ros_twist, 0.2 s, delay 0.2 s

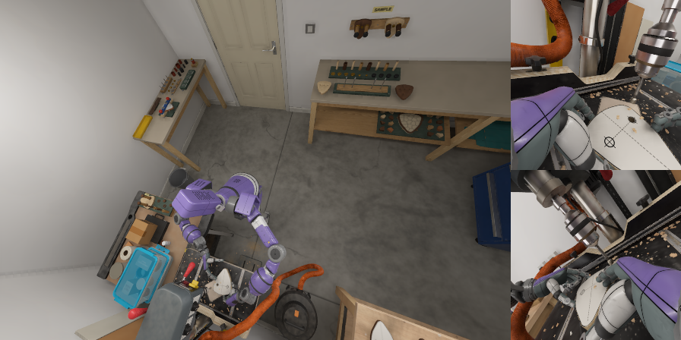R 491 80 242, 6 96 -28, 100 -7 -3, 96, tips 15 -12 123, 22 105 124, 4 107 125, -13 107 121. L 589 181 217, -18 -64 -75, -96 28 0, 51, tips 13 0 124, 14 -89 125, 6 -43 67, -10 -42 59. Base. Camera 180 548 1553, -30 -31 -90, -30 93 -21

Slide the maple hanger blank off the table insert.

right_twist: {linear: {x: -0.090, y: 0.084, z: 0.004}, angular: {x: 0.00, y: -0.01, z: 0.32}}
right_gripper: {position: 0.096}
right_thumb: {thumb_x: 0.000, thumb_y: 0.000, thumb_z: 0.000}
right_index: {index_x: 0.000, index_y: 0.000, index_z: 0.000}
right_middle: {middle_x: 0.000, middle_y: 0.000, middle_z: 0.000}
right_ring: {ring_x: 0.006, ring_y: -0.002, ring_z: 0.000}
left_twist: {linear: {x: -0.149, y: 0.111, z: 0.005}, angular: {x: 0.01, y: 0.03, z: 0.52}}
left_gripper: {position: 0.035}
left_thumb: {thumb_x: 0.000, thumb_y: 0.000, thumb_z: 0.000}
left_index: {index_x: 0.000, index_y: 0.005, index_z: -0.001}
left_middle: {middle_x: 0.000, middle_y: 0.000, middle_z: 0.000}
left_ring: {ring_x: 0.000, ring_y: 0.000, ring_z: 0.000}
cmd_vel: {linear: {x: 0.000, y: 0.000}, angular: {z: 0.00}}
